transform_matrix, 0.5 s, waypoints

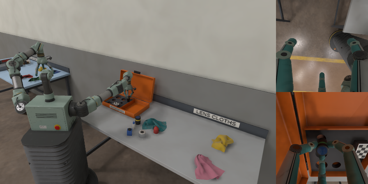R 589 -528 80, 0 0 -100, -41 91 0, 28, tips 0 -21 146, 20 12 146, -19 11 146. L 493 251 375, 0 0 -100, 0 -100 0, 142, tips 0 82 147, 71 -41 147, -71 -41 147. Base. Camera -1145 -650 966, 90 1 -43, 1 -100 1
right matrix: -0.914 -0.407 0.000 0.589 -0.407 0.914 0.002 -0.528 -0.001 0.001 -1.000 0.080; gripper: 0.028; thumb: 0.000 -0.021 0.146; index: 0.020 0.012 0.146; middle: -0.019 0.011 0.146
left matrix: 1.000 0.000 -0.002 0.493 0.000 -1.000 0.001 0.251 -0.002 -0.001 -1.000 0.375; gripper: 0.142; thumb: 0.000 0.082 0.147; index: 0.071 -0.041 0.147; middle: -0.071 -0.041 0.147
base: 0.000 0.000 0.000

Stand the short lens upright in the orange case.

right matrix: -0.912 -0.410 0.000 0.591 -0.410 0.912 0.003 -0.532 -0.001 0.003 -1.000 0.070; gripper: 0.014; thumb: 0.000 -0.006 0.139; index: 0.003 0.000 0.137; middle: -0.002 0.000 0.137
left matrix: 1.000 0.000 0.000 0.493 0.000 -1.000 0.000 0.251 0.000 0.000 -1.000 0.375
base: 0.000 0.000 0.001
